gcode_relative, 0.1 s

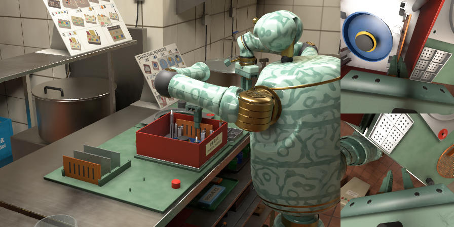R 381 -297 1036, 0 -1 -100, 87 -49 0, 25. L 460 -50 946, 0 0 -100, 13 -99 0, 3. Base. Camera -457 1361 1567, 57 -76 -32, -80 -60 -1

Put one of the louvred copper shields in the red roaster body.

T2 G91 G1 X-0.1 Y0.0 Z-2.1 A0.0 B0.0 C0.0 S0.0
